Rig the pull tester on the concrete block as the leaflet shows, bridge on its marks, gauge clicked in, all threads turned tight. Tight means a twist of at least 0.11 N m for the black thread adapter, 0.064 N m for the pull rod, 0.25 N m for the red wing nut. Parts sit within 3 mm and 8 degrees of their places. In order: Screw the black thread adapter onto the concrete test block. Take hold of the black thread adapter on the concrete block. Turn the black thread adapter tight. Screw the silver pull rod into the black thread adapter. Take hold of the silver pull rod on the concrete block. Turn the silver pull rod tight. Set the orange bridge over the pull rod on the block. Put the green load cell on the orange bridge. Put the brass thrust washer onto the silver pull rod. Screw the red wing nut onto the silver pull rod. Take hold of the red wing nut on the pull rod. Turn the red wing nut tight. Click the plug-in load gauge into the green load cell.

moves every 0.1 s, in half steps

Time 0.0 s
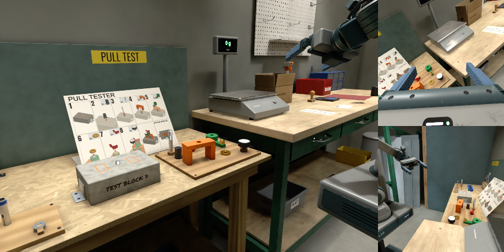C515 R588501430483538591597525508110e678447395

hold
B498500504
B492500514
B484500528
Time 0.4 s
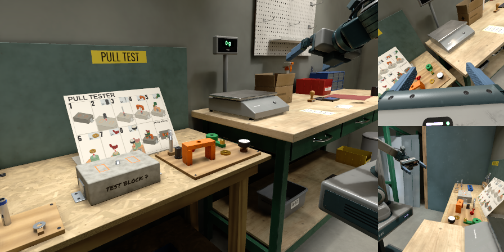C515 R588501428481538591596525510110e679447394

B476499543
B469498556
R500500497 B464498566
B459497571
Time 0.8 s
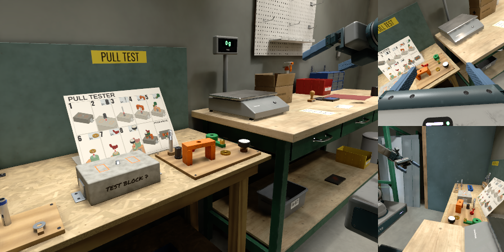C515 R588501404467538587594525525110e683447387

B457497576
B455497579
B455497578
R500500500 B457497576
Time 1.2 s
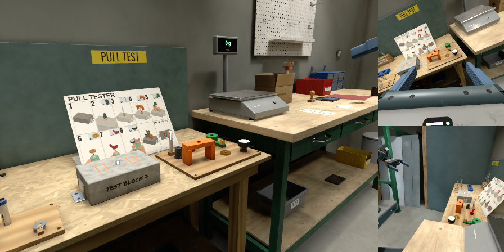C515 R595501373449538577586525545110e691447378

B461497570
B466498561
R498500502 B471498549
B478499537
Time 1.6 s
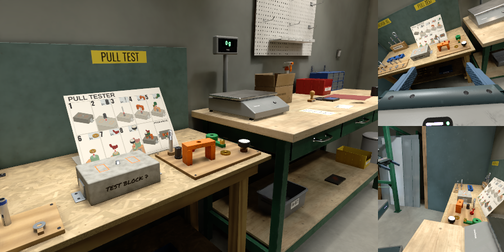C515 R604501353437538568578525558110e699447372

R498500502 B486499524
R498500504 B495499510
B503499508
B511499516
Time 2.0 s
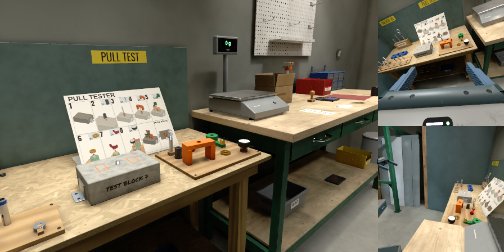C515 R607501348434538565575525562110e701447371

B520500532
B528501548
B534501561
B539502568
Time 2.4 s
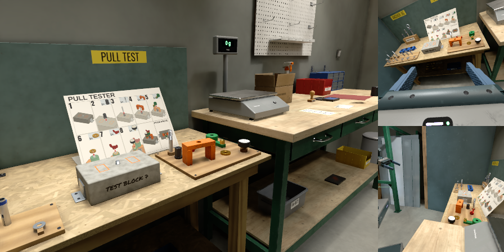C515 R598501343427538558568525569110e689447376

R500500498 B544503576
B548504582
B551504585
B551504584
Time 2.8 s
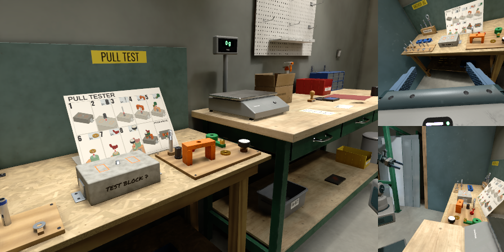C515 R582501329416538538549525584110e666447383

B550504583
B547504579
B544504573
B539503564
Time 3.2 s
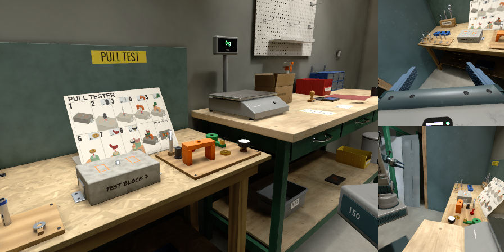C515 R571501313409538519529525592110e641447384

R500500500 B533503553
B526502540
B518502527
B510501513
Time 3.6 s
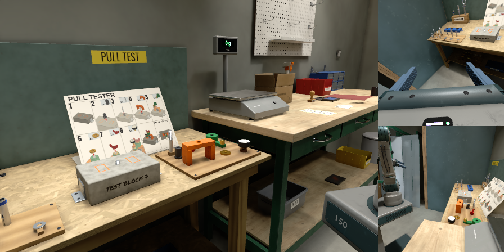C515 R567501305408538509519525595110e626447382

R501500503 B504501501
B503501490
B505501479
B509501468
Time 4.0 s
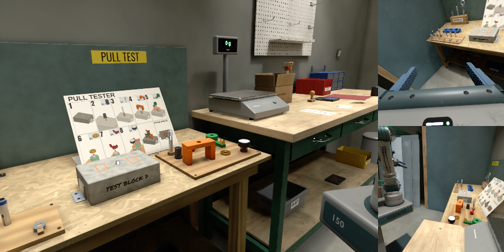C515 R564501307408538512522525594110e625447382

B512501456
B516500446
R497500501 B518500436
B520500428
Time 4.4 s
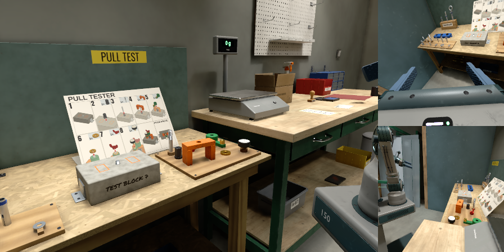C515 R550501316411538525536525590110e622447382

B522499421
B523499415
R499500502 B524499410
B525498408
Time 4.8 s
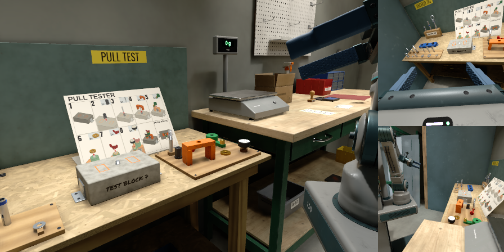C515 R536501331417538542552525582110e619447382

B526498407
B525498408
B524498412
B523498417
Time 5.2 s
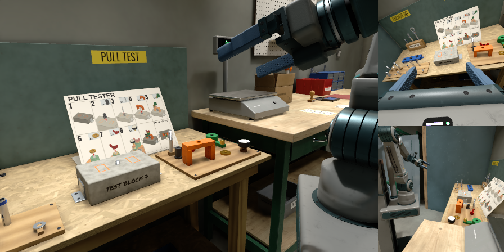C515 R521501357431538562572525565110e615447384

B522498423
B519498430
B517499439
B514499450
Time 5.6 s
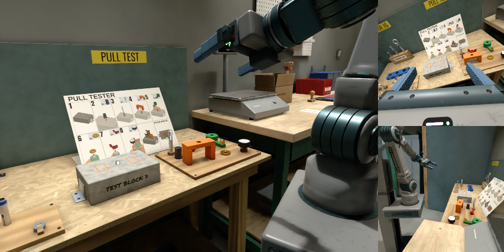C515 R515501376444538574583525550110e612447385

B512499462
R500500498 B508499472
B505499485
hold
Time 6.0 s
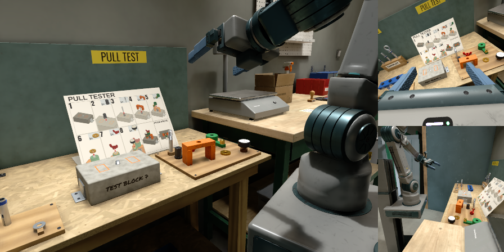C515 R514501384450538578586525544110e611447386

hold
hold
B500500500 E495501
E474506
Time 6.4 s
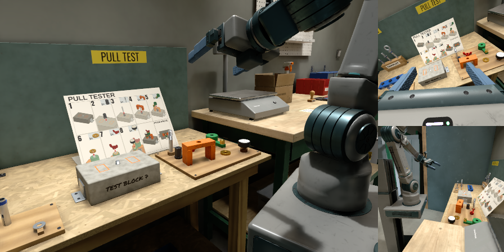C515 R514501384449538578586525544110e611447386

E443514
E409522
E384527
E376529
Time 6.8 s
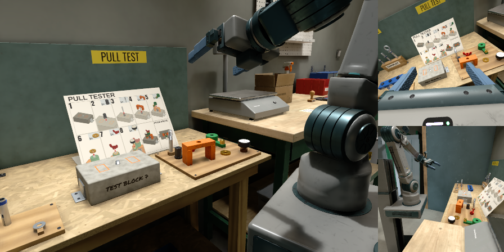C515 R514501384450538578586525544110e611447386

E388526
E417520
hold
hold
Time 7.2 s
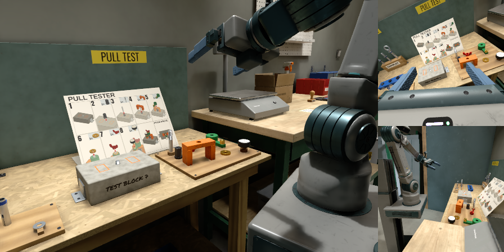C515 R514501384450538578586525544110e611447386

hold
hold
hold
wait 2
R498510529495530497460
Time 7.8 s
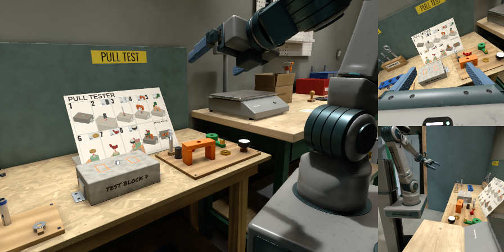C515 R514501384450538578586525544110e611447386

R498522557488562493460
R494530567485582491460
R499528563483586494476
R505526557478588498500
